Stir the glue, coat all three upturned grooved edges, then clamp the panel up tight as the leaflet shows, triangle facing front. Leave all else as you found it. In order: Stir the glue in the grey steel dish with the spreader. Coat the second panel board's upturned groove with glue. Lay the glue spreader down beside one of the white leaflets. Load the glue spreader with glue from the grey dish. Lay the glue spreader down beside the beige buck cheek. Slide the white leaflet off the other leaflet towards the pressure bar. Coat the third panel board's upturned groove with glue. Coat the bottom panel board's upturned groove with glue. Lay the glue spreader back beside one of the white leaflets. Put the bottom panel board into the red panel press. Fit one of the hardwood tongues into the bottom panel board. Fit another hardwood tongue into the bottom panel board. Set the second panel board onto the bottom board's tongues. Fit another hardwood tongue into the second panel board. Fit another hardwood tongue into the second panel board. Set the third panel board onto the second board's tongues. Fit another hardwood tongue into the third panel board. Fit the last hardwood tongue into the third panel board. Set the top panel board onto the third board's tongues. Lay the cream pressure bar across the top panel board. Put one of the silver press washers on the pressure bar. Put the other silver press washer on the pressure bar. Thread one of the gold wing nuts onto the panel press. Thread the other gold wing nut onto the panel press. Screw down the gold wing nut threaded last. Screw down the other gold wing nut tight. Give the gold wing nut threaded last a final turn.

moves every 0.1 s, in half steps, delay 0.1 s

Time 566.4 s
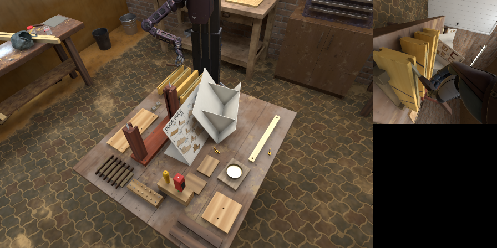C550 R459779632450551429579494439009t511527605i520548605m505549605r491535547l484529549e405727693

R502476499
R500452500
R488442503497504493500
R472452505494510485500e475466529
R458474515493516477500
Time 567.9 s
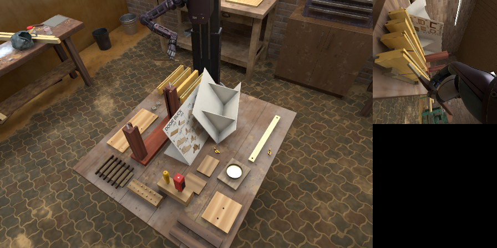C550 R444778652456571445532455417009t511527605i520548605m505549605r491535547l484529549e400726718

R505530556498526468500e518524549
R509530555498526468500e521526548
R513528555495526467500e525526550
R520524555494526468500e530528559
R521522552494526470500e534526562
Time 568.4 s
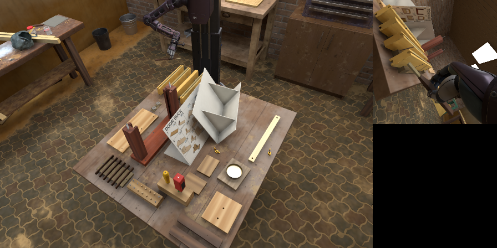C550 R446787668467581452496448415009t511527605i520548605m505549605r491535547l484529549e406733734

R513514533497516482500e523514542
hold
hold
hold
hold
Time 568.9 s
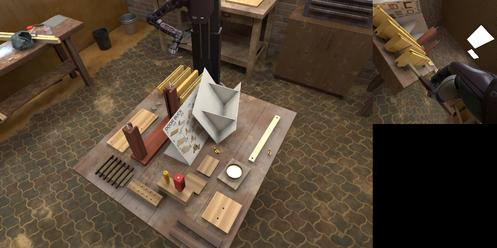C550 R448789674472584453482448417009t511527605i520548605m505549605r491535547l484529549e409735739

R502498499
R502490499e500490500
R502474499e500474500
R502458499e498458501
R502446499e498450501
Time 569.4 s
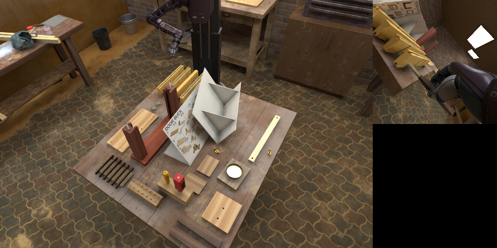C550 R448786674472584453482448417009t511527605i520548605m505549605r491535547l484529549e409731739

R502446499e498450501
R501452497e498454501
R501458497e500458500
R502462499e502460499
R502474499e504466499
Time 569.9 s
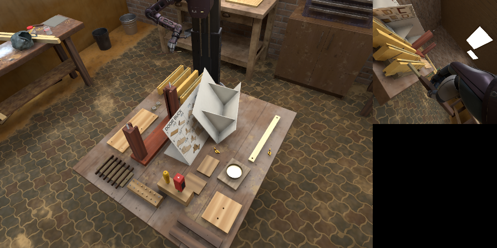C550 R448773674472584453482448417009t511527605i520548605m505549605r491535547l484529549e409720739

hold
hold
hold
hold
hold
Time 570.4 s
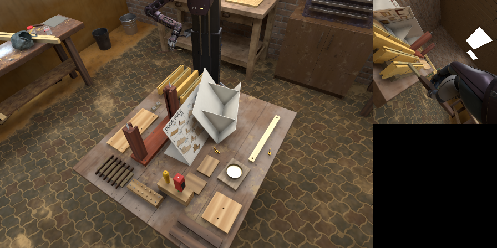C550 R448771674472584453482448417009t511527605i520548605m505549605r491535547l484529549e409718739

B501501500
B502506500
B505513501
B508521502
B511529502
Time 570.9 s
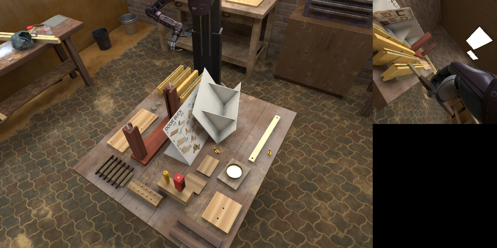C550 R451771672472584453482448417009t511527605i520548605m505549605r491535547l484529549e411718737

B514536502
B517542503
B519547504
B521552504
B522557504
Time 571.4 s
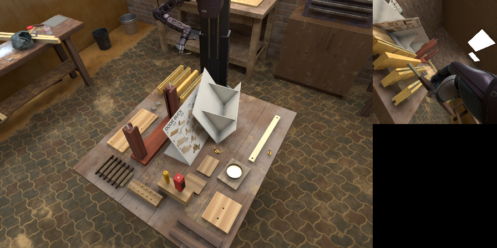C550 R470771656472584453483448417009t511527605i520548605m505549605r491535547l484529549e427718723

B524561504
B525564505
B526567505
B526567505
B527568504
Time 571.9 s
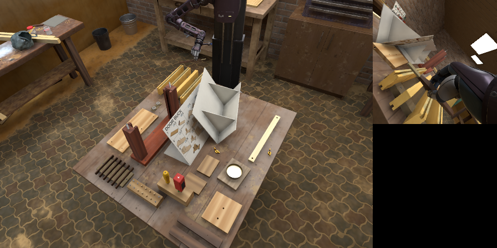C550 R499771632473584453485448416009t511527605i520548605m505549605r491535547l484529549e455718699

B526568505
B525566505
B525563505
B524560504
B523557504
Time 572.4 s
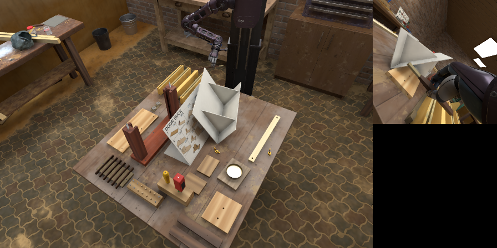C550 R530771609474584452486448416009t511527605i520548605m505549605r491535547l484529549e485717675

B520552504
B518548503
B516542503
B514534502
B511528502
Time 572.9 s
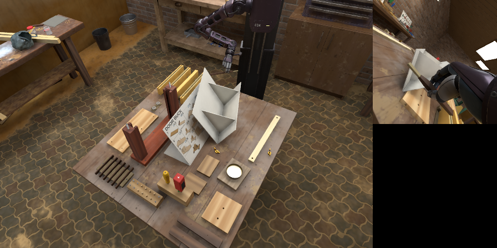C550 R555771590474584452487448416009t511527605i520548605m505549605r491535547l484529549e511717654

B508521501
B505513501
hold
hold
hold
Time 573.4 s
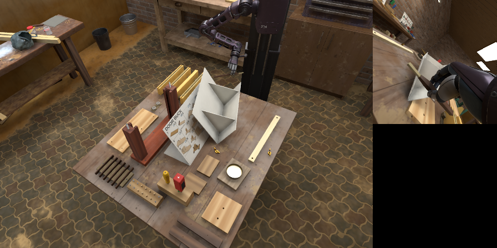C550 R560771586475584452487448416009t511527605i520548605m505549605r491535547l484529549e516717649

R482522503510508492500e497492510 B500500500
R465544503521514483500e495484515
R458548504525518477500e491478514
R460536503526520474500
R471522497527522476500
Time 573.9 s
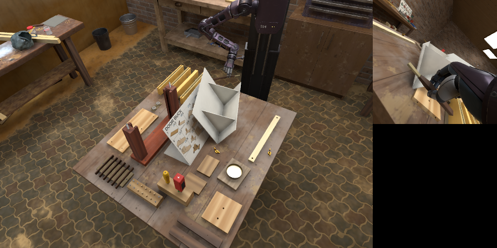C550 R552780588483593468471464411009t511527605i520548605m505549605r491535547l484529549e515714651

R482512492528520478500
R489514489529520480500
R492518490527520483500
R494530490526520485500
R495540493524518486500
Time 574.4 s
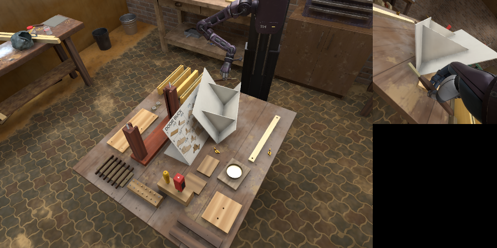C550 R549785587496600492452491413009t511527605i520548605m505549605r491535547l484529549e513713647

R496548495515512490500
R499548498507506495500
R502544499
R503534501
R502528499
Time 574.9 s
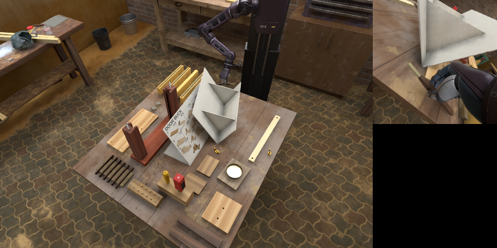C550 R549796587500600500446500416009t511527605i520548605m505549605r491535547l484529549e516719646

R502528499
R502528499
R502528499
R500526500
R502526499
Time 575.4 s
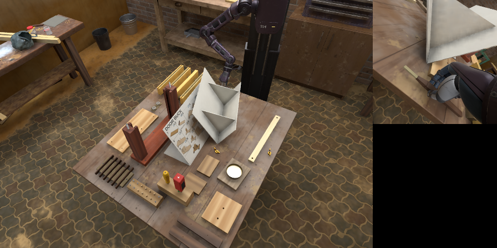C550 R549803587500600500446500416009t511527605i520548605m505549604r491535547l484529549e519722645

R502522499
R502518499
hold
R502504499
hold
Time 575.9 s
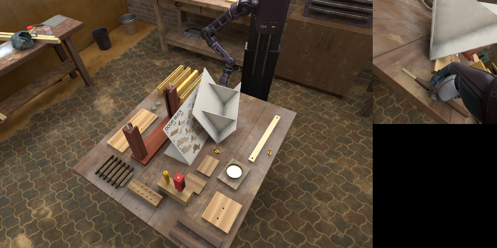C550 R549807587500600500446500416009t511527605i520548605m505549604r491535547l484529549e521725645

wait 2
Rt501509497i499496498m500496498l499500500
Rt500499500i500499500m500499500l500501500
Rt500498500i500502500m500502500l501500500
Rt500496500i500504500m500504500l501500500
Rt501495500i500508500m500507500r500500501l500501500
Rt501496500r501498503
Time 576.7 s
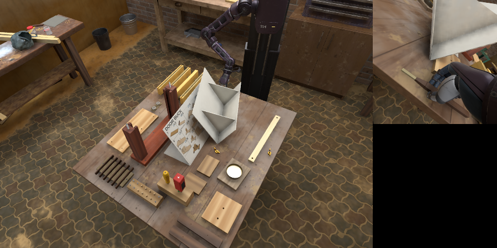C550 R549807587500600500446500416015t511523605i520551605m505552604r491536547l484530549e521725645

Rt501499500r500499505
Rt501501500r500499503l500501500
Rr500500502
Rr500500502l500501500
Rl500501500
hold
Rr500500502
R502496499t500494500i500506500m500506501l500501501
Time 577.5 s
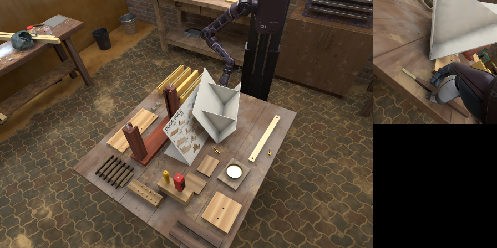C550 R549807587500600500446500416022t512522605i520557605m505557605r492534553l482532549e521725645

R502476499t500493500i500507500m500507501r500500502e485484495
R500452500502498499500m500506500
R496430500511496496500
R494420502520492492500
R493412503530488488500
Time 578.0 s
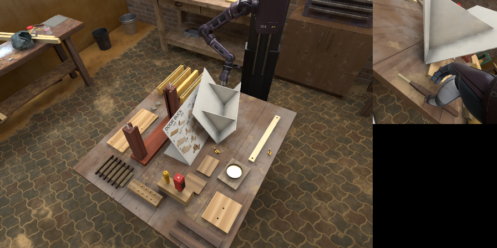C550 R548797587502600504448505415036t512515605i520564605m505564605r492534555l482533550e517719645

R491408504534486488500
R493406503535484486500
R494404500535482486500
R495406498535480484500
R495406493533478485500
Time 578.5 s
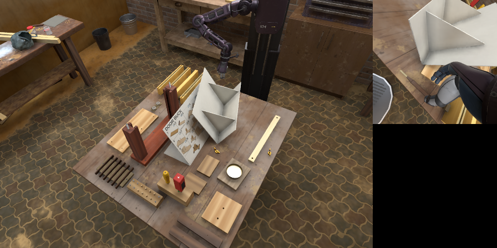C550 R546771589510593535463537414036t512515605i520564605m505564605r492534555l482533550e505698640

R497410488530476484500
R501414482527474483500
R504426477522474485500e493482473
R507438475516474485500e493476466
R509444473512474487500e492462458
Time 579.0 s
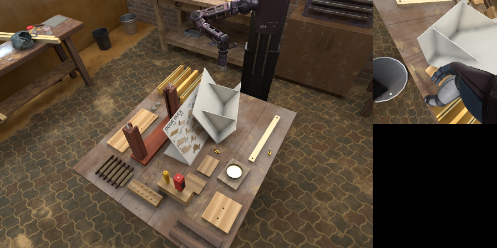C550 R546751586512582556488557419036t512515605i520564605m505564605r492534555l482533550e503691634

R508442467512472487500e490454454
R508438460509470486500e496454448
R509436453507468484500e498452447
R512440450502466484500e503460447
R512444444498464484500e505468448
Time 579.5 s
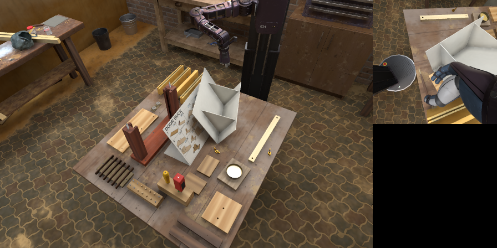C550 R548736576505577564517562424036t512515605i520564605m505564605r492534555l482533550e503680620

R514448443495462483500e506470450
R513454441491464484500e507470454
R511458442487464484500
R507466443485466484500
R506470446483466485500
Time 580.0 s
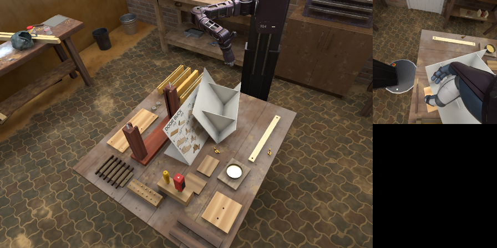C550 R550725561497581558549552430036t512515605i520564605m505564605r492534555l482533550e505674609

R503474447480468487500
R501476448478468487500
R498482451476470488500
R495486455476470488500
R490488459474470489500
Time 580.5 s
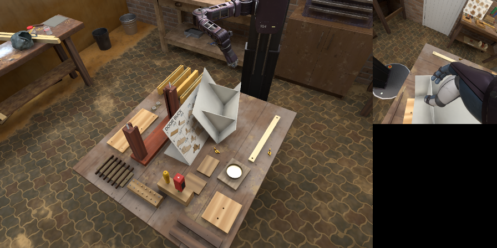C550 R549721549494590542570534438036t512515605i520564605m505564605r492534555l482533550e507674604

R487492462474472489500
R484494465472472490500
R481498469470474490500
R474500472470474490500
R469502476470476489500
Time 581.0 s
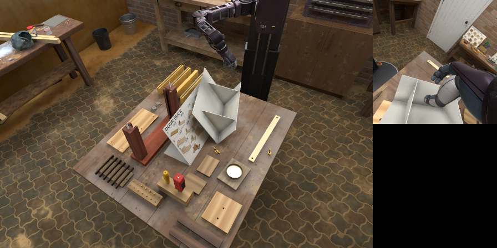C550 R545719539495598518586513451036t512515605i520564605m505564605r492534555l482533550e507677603

R463506483468476489500
R456510487467478492500
R448514495467480492500
R440516500465482493500e487486538
R422524510462484492500e487488542
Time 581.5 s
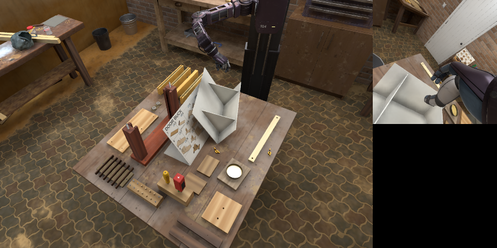C550 R534722534503600491595494468036t512515605i520564605m505564605r492534555l482533550e506681608

R404528519463490493500e488504546
R398536530465494494500e491520547
R394536536466498496500
R395538538469500497500
R403534537473502498500
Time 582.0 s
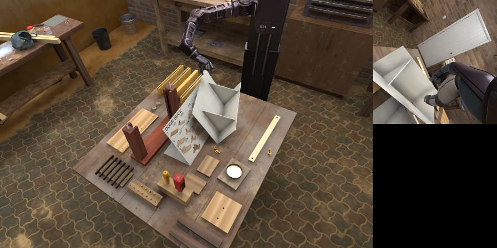C550 R509730539510592462596480478036t512515605i520564605m505564605r492534555l482533550e503682619

R439522525482502499500
R476508510
R500500500
hold
hold
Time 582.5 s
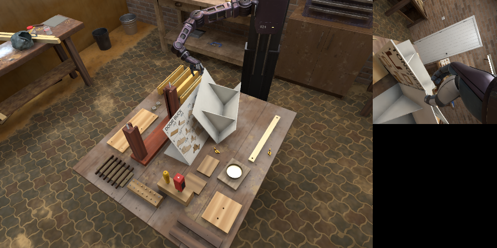C550 R498734543511587452595477480036t512515605i520564605m505564605r492534555l482533550e503685621

hold
R511514500t500504500i500496500m500496500
R519528499502500499500t501513498i499494499m500495499r500500499l500500499
R525536498t500503500i500497500m500497500r500499500
R525536497t501514497i499494499m500494499r500500499
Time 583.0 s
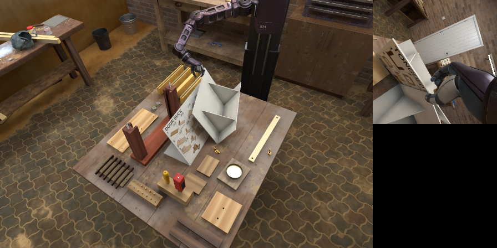C550 R500737542511587453595477479025t513522604i519559605m505560604r492534555l482533550e503686621

R521532498t500496501i500500501m500500501r500500501
R516526498
R514522498l500500501
R516520498i501501500
R516520498t500499500
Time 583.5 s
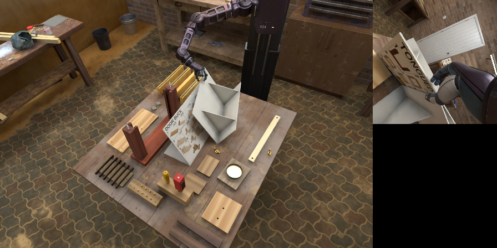C550 R505745542511588453595477479027t513519605i520559606m505559605r492534556l482533550e504689620

R514520498
R511512500
hold
R503500501
hold
hold
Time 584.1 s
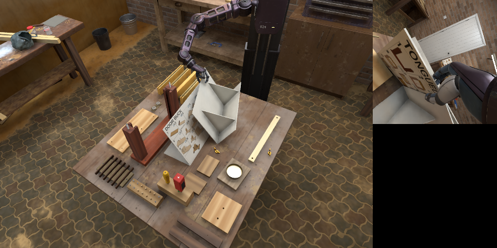C550 R506748541511588453595477479028t513519605i520559606m505560605r492534556l482533550e504690620

Rt500506500i500494500m500495500
hold
Rt500506500i500494500m500495500
Rt500505500i500493500m500494500
Rt500505500i500494500m500495500
Rt500505500i500493500m500494500
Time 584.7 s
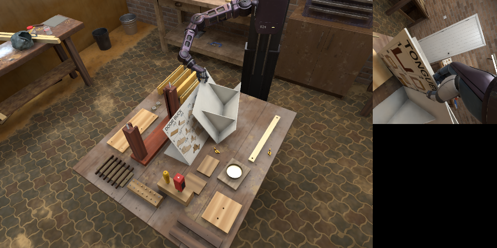C550 R506748541511588453595477479012t513527605i520551606m505552606r492534556l482533550e504690620

Rt500506500i499493500m500494500
Rt500506500i499498500m500494500
Rt500506500i499499499m500494500
Rt500505498i499493498m500498499
Rt501514494i498489496m499495496r500500498l501500498
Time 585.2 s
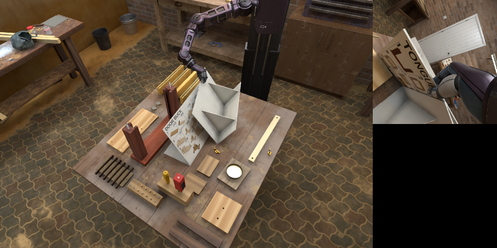C550 R507748541511587453595477479001t513532606i520546607m506545606r492534556l482533550e504690620

Rt502522489i497486494m499491494
Rt503524488i496485493m499491494r500500497
Rm499492496l501500498
Rt502523489i496486494r500500498
Rr500500498l500500498
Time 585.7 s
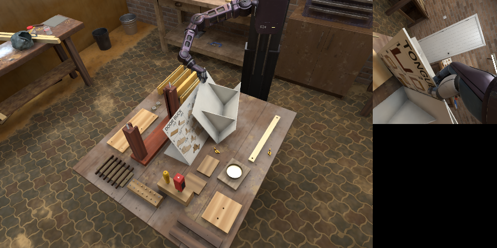C550 R506748541512587453595476479000t513533604i521545606m505543604r492534553l483533548e504691620

Rr500500498l500500498
R502498499501500502500
Ri502485493r500500498l500500498
R508494499501500504500
R516490498500500506500
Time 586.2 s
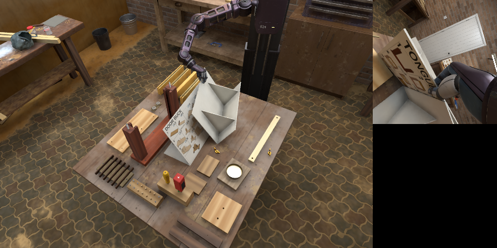C550 R506748541511588453595477480000t513533604i516544606m504543604r492534550l482533545e504690620

R525486497501500508500t501523489i499486494r500501498l500501499e496482510
R528484495502500510500e496480510
R528486495502500510500e497484508
R528486495502500510500
R535484495503500512500
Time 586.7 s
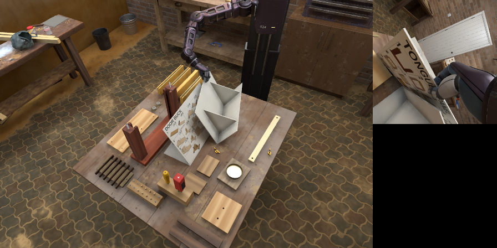C550 R512745540505589454597484479000t513533604i516544606m504543604r492535548l482534544e503686622

R544482491503500514500t500523489r499501499l500501499
R554480489504500516500
R558480488505500517500
R559482487503500518500
R560486489503500518500
